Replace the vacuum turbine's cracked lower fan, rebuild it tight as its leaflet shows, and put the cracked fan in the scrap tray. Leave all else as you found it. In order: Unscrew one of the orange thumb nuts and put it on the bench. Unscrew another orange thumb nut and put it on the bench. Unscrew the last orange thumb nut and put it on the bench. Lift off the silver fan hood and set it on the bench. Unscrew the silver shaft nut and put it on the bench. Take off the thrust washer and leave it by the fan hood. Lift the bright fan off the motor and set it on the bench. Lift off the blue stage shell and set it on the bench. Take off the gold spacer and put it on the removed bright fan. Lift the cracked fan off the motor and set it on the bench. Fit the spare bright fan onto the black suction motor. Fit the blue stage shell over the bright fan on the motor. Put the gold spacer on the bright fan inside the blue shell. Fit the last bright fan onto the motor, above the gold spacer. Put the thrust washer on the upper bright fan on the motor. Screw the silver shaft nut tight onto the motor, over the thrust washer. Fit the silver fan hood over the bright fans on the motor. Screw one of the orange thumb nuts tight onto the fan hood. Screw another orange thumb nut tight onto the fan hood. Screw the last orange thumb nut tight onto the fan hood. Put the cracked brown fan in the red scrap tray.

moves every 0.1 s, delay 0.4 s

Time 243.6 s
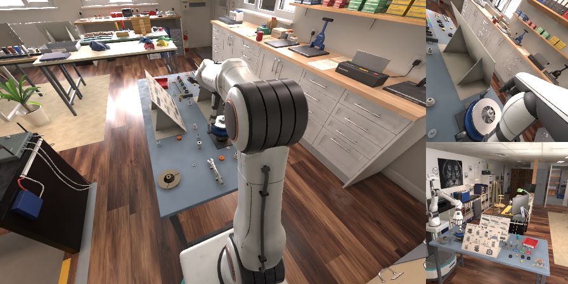C545 R511626428500600500559500581093t522488676i522644677m509562606r486558593l469556585e518537300 E478545

R515497499500476501500t500513500i500489500
R515498499500477501500t500511500i500489500
R514498499501479501500t500509499i500489500
R513498499501480501500t500508494i500489493
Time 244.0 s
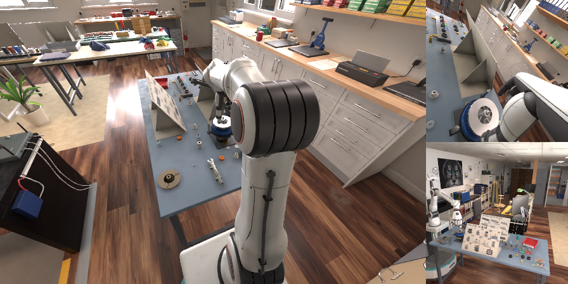C545 R515626428501600500539500592069t521505677i521629678m509562606r486558593l469556585e521536296 E478545

R513497499501480501500t500509487i500488486
R514498500500480500500t501508485i502488479
R513498500500480500500t500504491i502490485
R513499500500478501500t502506490i502496493
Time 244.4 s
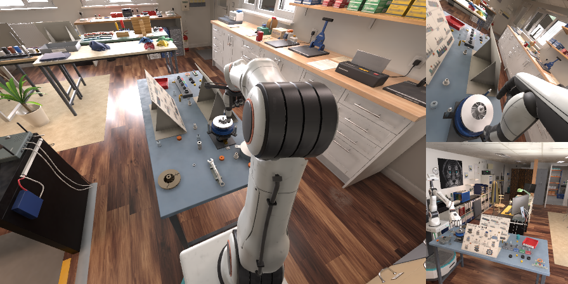C545 R520625428501600500505500600048t521519676i521616678m509562606r486558593l469556585e524536295 E478545

R515499499500476501500t502509493i501497499
R516500499500475501500t501505494i500497500
R517502500499472501500
R518503500499469501500t500500499
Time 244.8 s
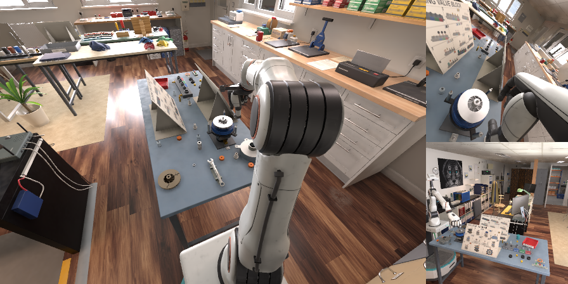C545 R526625428501600500474500597031t522528662i523599657m509562606r486558593l469556585e528537299 E478545

R520504500499467501500t500501500
R520504499499468501500t500503500
R519504499498468501500
R519504499498468501500
